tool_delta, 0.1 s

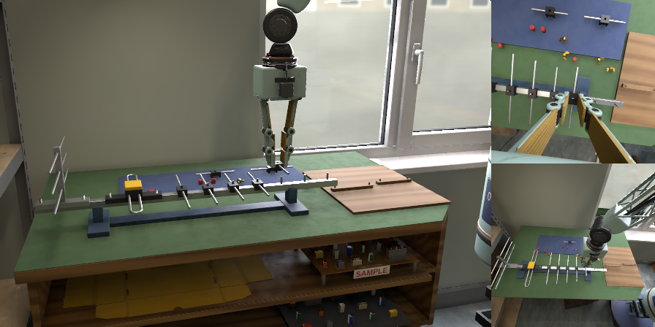R 88 354 1216, 0 100 0, 96 0 27, 23. Base. Camera 1293, 0 29 96, 100 0 0

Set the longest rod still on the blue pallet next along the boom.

R497501503500500500477
